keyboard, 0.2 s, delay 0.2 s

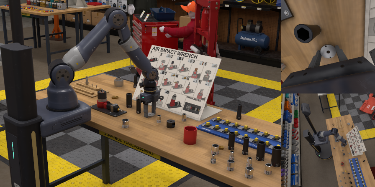R 49 821 2049, 0 100 0, 68 0 74, 49. Base. Camera 833, 0 33 95, 100 0 0

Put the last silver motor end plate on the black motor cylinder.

> r5 x10
